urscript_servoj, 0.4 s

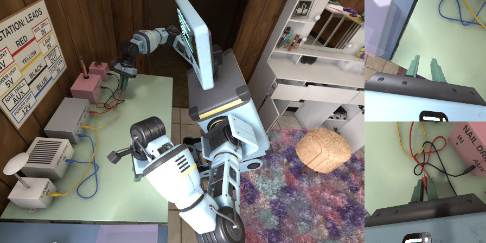R joints 152 42 -106 99 113 -64 -13, 586 -142 79, 17 37 -91, 91 -41 0, 11. L joints 155 79 -85 123 102 -108 63, 422 393 142, 18 6 -98, 31 -95 0, 30. Torso joints 216. Base. Camera 349 698 729, -10 -69 -72, -99 1 14
servoj([2.6565, 0.7263, -1.8533, 1.7204, 1.9640, -1.1146, -0.2247]) # right
rq_move(230) # right
servoj([2.7119, 1.3738, -1.4867, 2.1452, 1.7848, -1.8927, 1.1017]) # left
rq_move(186) # left
set_torso([0.216])
set_base([0.000, 0.000, 0.0000])

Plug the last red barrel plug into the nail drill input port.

servoj([2.6652, 0.6664, -1.8558, 1.7214, 1.7300, -1.1130, 0.3800]) # right
rq_move(255) # right
servoj([2.7142, 1.3737, -1.4849, 2.1444, 1.7868, -1.8953, 1.1016]) # left
set_torso([0.214])
set_base([0.000, 0.000, -0.0001])
